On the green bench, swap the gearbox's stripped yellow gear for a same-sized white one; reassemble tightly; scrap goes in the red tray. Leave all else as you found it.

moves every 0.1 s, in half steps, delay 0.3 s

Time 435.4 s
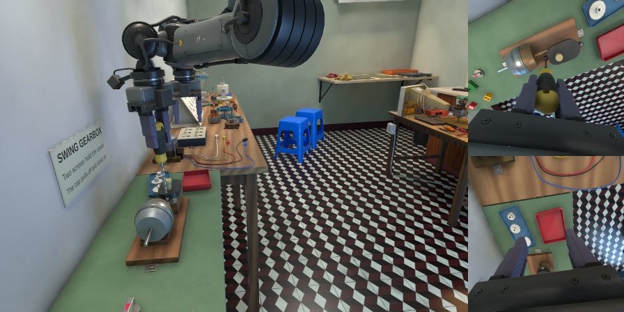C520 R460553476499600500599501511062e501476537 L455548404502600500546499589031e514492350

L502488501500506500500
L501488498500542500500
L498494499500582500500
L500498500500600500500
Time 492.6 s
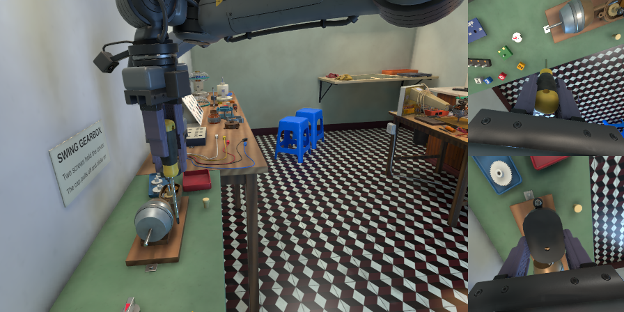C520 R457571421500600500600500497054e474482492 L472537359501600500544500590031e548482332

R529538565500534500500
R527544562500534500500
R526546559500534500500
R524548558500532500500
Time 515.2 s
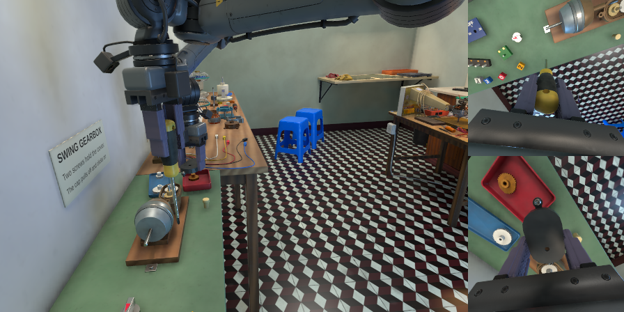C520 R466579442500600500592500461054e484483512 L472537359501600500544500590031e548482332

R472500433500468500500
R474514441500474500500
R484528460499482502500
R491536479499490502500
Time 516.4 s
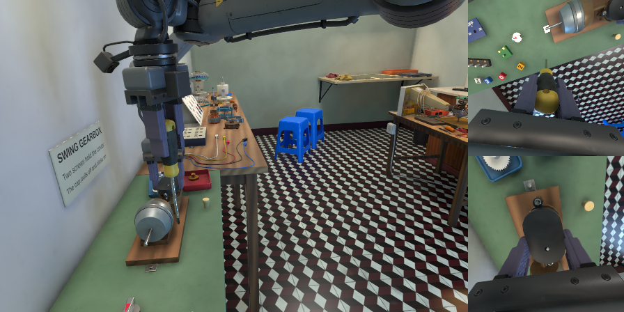C520 R454581415500600500600500506054e472481484 L472537359501600500544500590031e548482332

R500500500500498500500
R501502498
R501504498500498500500
R501504498500498500500
R500504500500498500500
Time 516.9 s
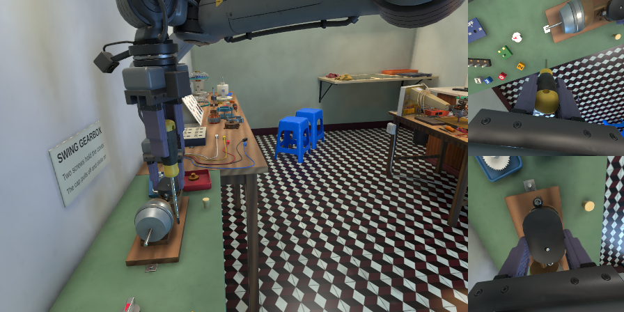C520 R454581415500600500600500507054e472481484 L472537359501600500544500590031e548482332

R500504500
hold
hold
hold
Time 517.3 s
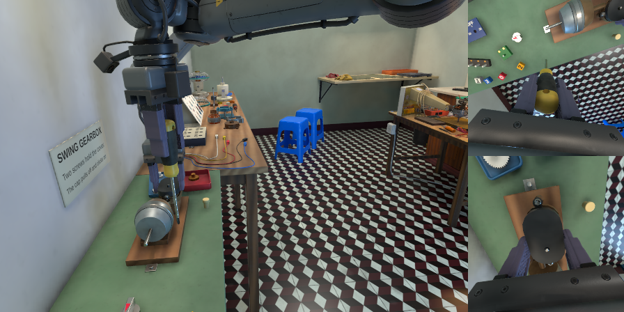C520 R455582415500600500600500508054e472481483 L472537359501600500544500590031e548482332

R500502500
hold
R499504502
R499506502
R500508500
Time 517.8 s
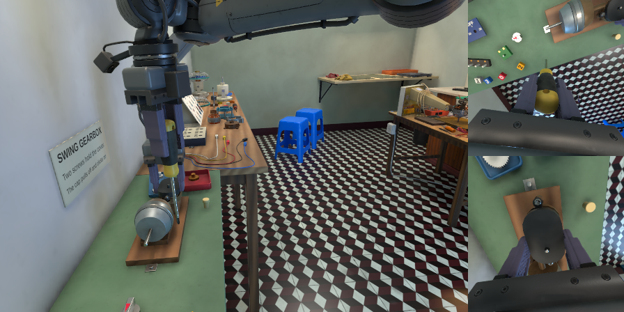C520 R455583415500600500600500509054e472481483 L472537359501600500544500590031e548482332

R500506500
hold
hold
R500504500500500500516
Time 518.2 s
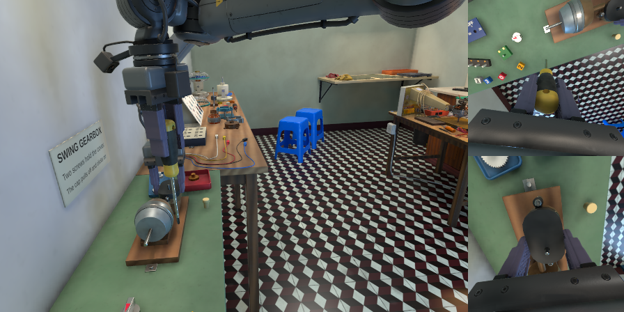C520 R454584415500600500600500509054e472481482 L472537359501600500544500590031e548482332

hold
hold
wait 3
R501498498
R500486500
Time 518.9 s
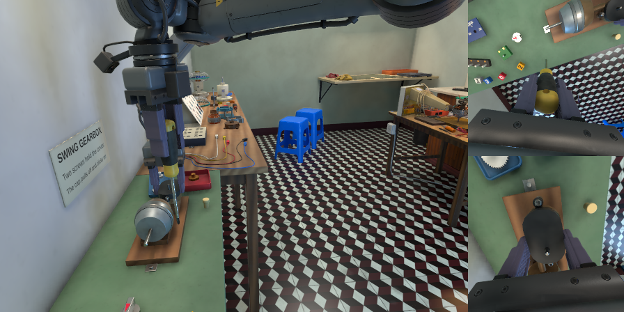C520 R454584415500600500600500508062e472481482 L472537359501600500544500590031e548482332

R502472501
R505456503
R515448506500500500468
R539456513
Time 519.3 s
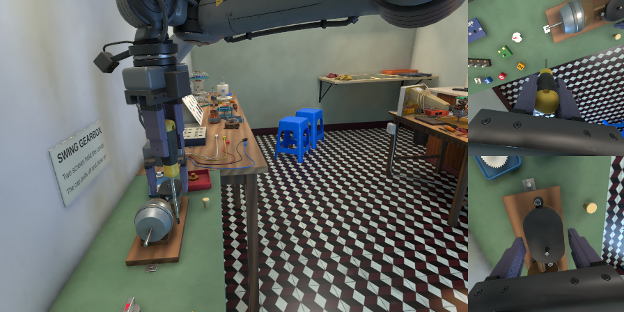C520 R455583415500600500600500509070e472481482 L472537359501600500544500590031e548482332

R561474522e521510540
R576500528500502500500e527512541
R576522528
R561546522
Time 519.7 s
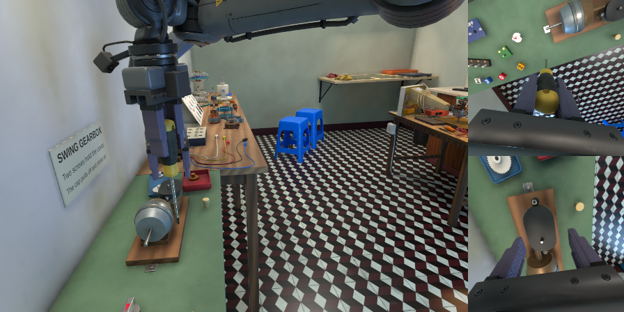C520 R459573417499600500600501509070e473482489 L472537359501600500544500590031e548482332

R539560513
R516556505
R504540500
R500520500
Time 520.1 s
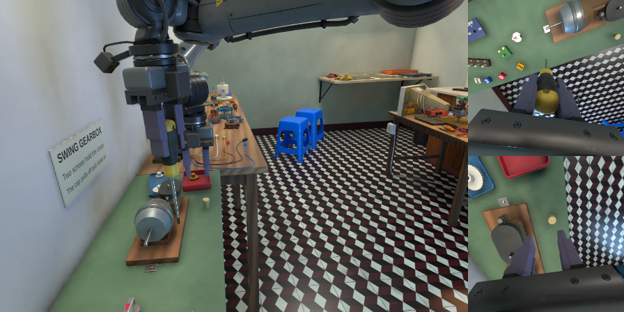C520 R474577422499600500600501508038e479484496 L473537359501600500544500590031e548482332

hold
hold
hold
R500508500
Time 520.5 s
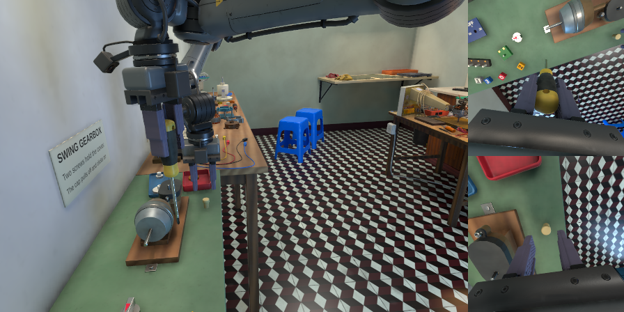C520 R476587423500600500600500508038e480485495 L472537359501600500544500590031e548482332

R500520500
R500534500
R500544500499502497500
R500544500
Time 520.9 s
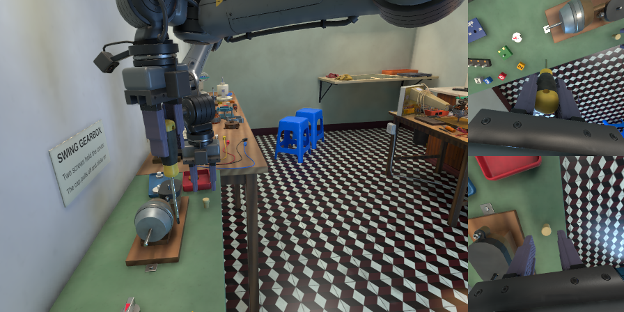C520 R476588423499600500600501508038e480485494 L472537359501600500544500590031e548482332

R500536500500500500500
R500524500
R500512500
hold
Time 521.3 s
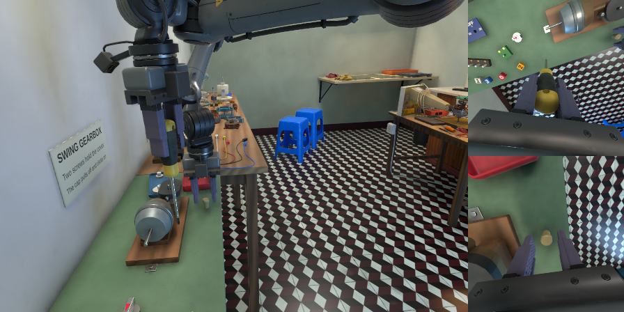C520 R476597423501600500600499507038e481486490 L472537359501600500544500590031e548482332

hold
R502500501500500500462
hold
R500500500
hold
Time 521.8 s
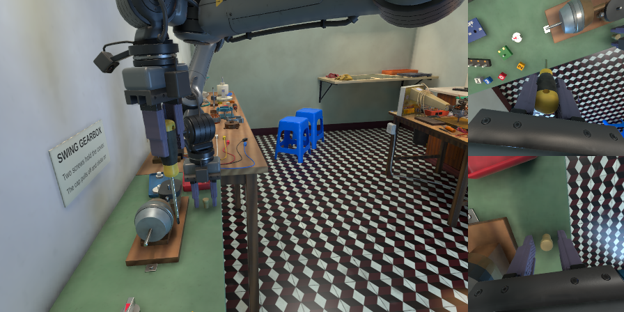C520 R476599423500600500600500507038e482486488 L472537359501600500544500590031e548482332

hold
hold
hold
hold
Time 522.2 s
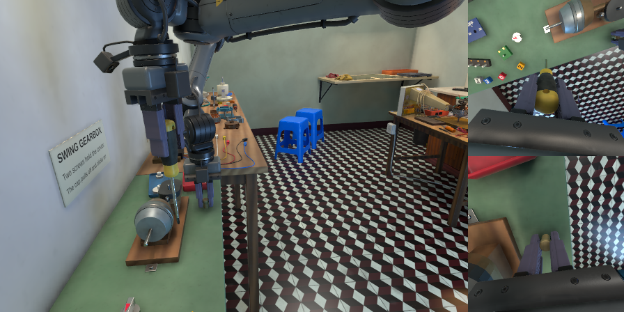C520 R476599423500600500600500507017e482486488 L472537359501600500544500590031e548482332

R500492500
R500480500
R498466499
R495450497
R485434494e483490520
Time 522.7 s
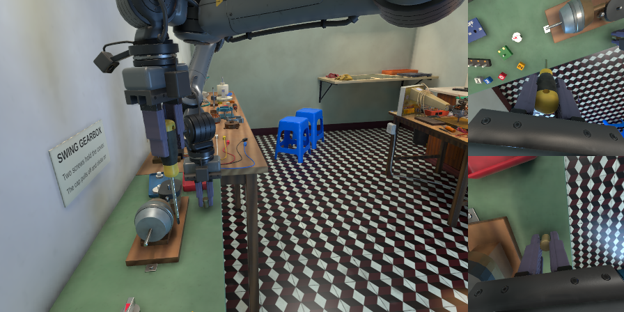C520 R476598423500600500600500507016e482486488 L472537359501600500544500590031e548482332

R476426490
R463420483
R456422479
R444440472
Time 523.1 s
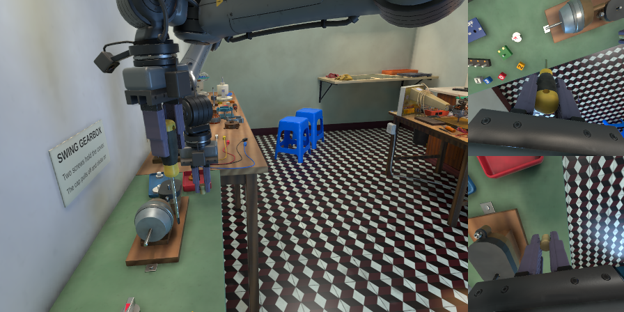C520 R474586422500600500600500507016e480485493 L473537359501600500544500590031e548482332

R436462470
R439486469
R451506476
R471518486
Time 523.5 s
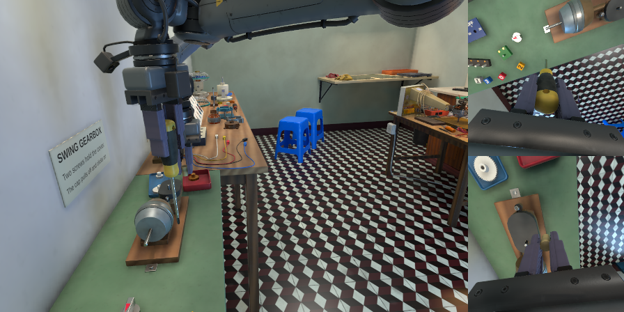C520 R463571417500600500600500507016e476483491 L472537359501600500544500590031e548482332

R489522496
R498518499
R500512500
hold
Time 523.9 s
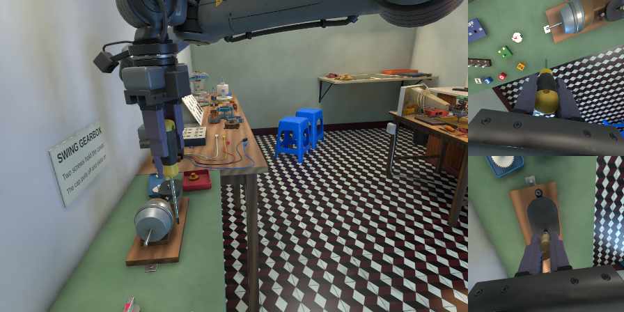C520 R455573413501600500600499507016e472480484 L472537359501600500544500590031e548482332

hold
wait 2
R502502501
R502506501
R502510501
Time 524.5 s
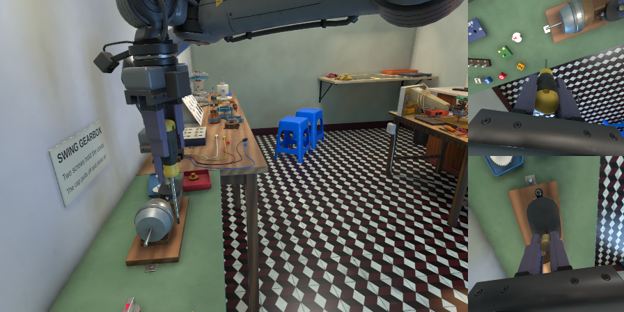C520 R454575413500600500600500507016e472480483 L472537359501600500544500590031e548482332

R500514500
R500516500
R500514500
R500508500
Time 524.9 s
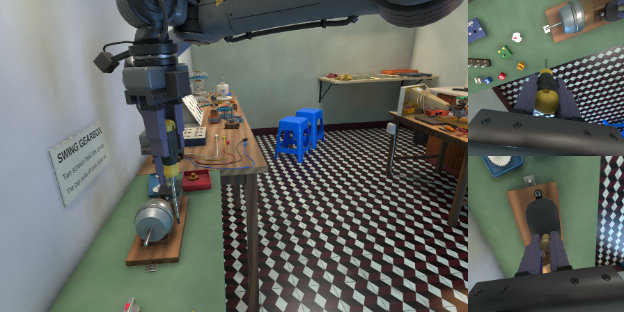C520 R455576413500600500600500507016e472480483 L472537359501600500544500590031e548482332

R500504500
hold
hold
R500506500500500500513
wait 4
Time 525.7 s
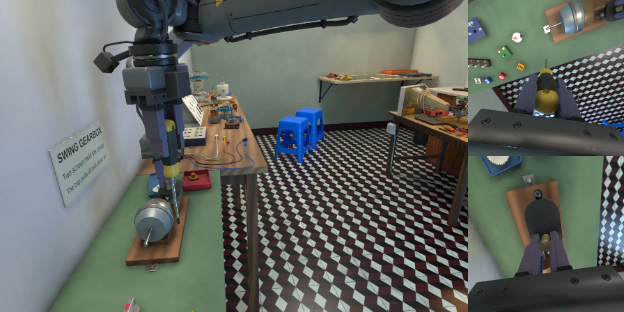C520 R455578413500600500600500507016e472480482 L472537359501600500544500590031e548482332

hold
R501494498
R500488500
R498482499
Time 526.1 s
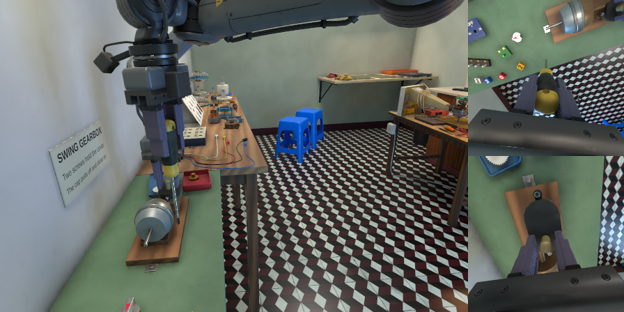C520 R455579413501600500600499507029e472480482 L472537359501600500544500590031e548482332

R498476499
R497474501
R499480502
R500488500
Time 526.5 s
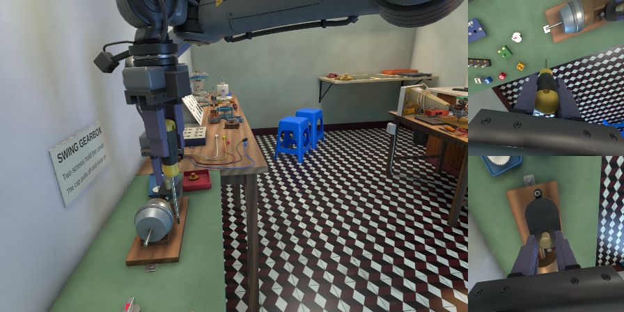C520 R455576413500600500600500507029e472480483 L472537359501600500544500590031e548482332

hold
R500498500
R499500502500500500470
hold
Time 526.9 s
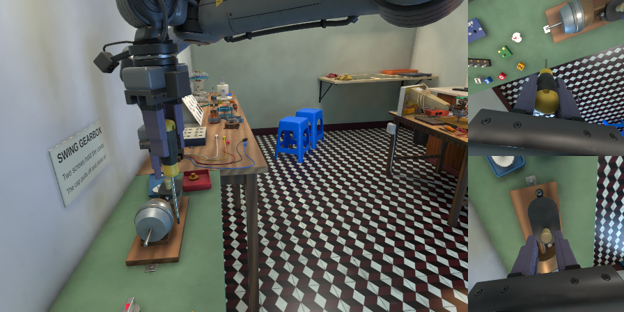C520 R454572413500600500600500507029e472480484 L472537359501600500544500590031e548482332

hold
hold
hold
hold
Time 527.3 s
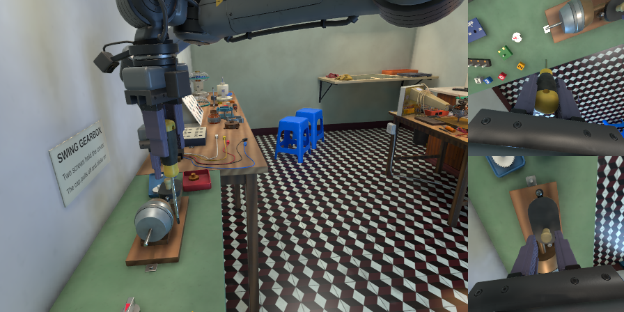C520 R454572413500600500600500507029e472480484 L472537359501600500544500590031e548482332

hold
hold
hold
R501504498
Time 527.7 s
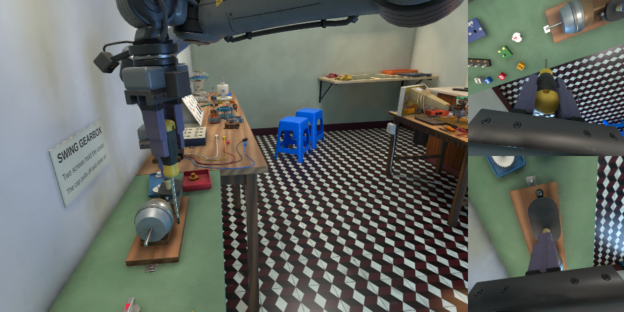C520 R454572413500600500600500507000e472480484 L472537359501600500544500590031e548482332

R501510498
R500514500
R500516500
R502518501
R501524503
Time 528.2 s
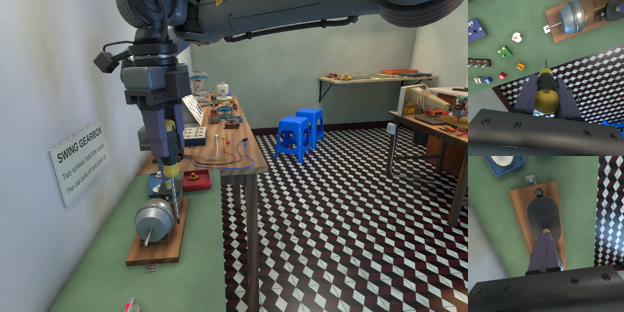C520 R454573413500600500600500507000e472480483 L472537359501600500544500590031e548482332

R501526503
R501530503
hold
hold
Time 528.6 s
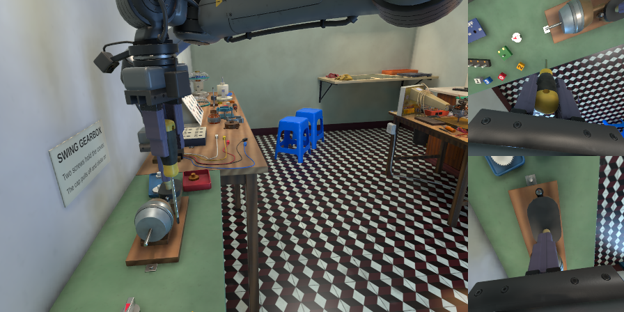C520 R454574413501600500600499508000e472480483 L472537359501600500544500590031e548482332

hold
R502518501
R502504504
R502480513
R503458527499500502540e494496538 L501498503
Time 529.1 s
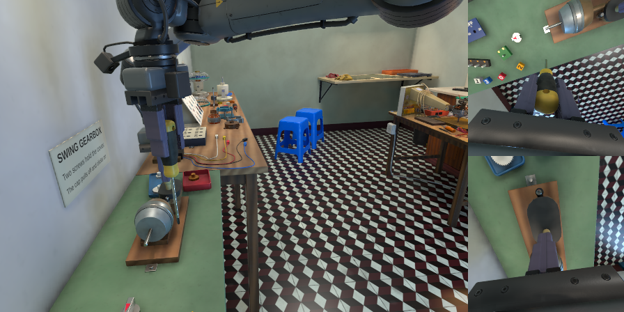C520 R454574413501600500600499508000e472480482 L472537359501600500544500590031e548482332

R503454555 L497498517
R507462580500498500500 L494500534
R510470598 L493502563
R509474607500498500500 L492502586
